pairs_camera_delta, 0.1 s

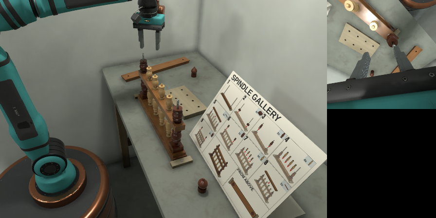R -54 -250 1027, 0 79 61, -96 -16 21, 53. Camera 718, 0 -79 -61

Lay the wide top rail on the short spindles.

position x=+5 y=-43 z=+65 rotation rx=+0.0 ry=+8.3 rz=+6.5 grip=+2
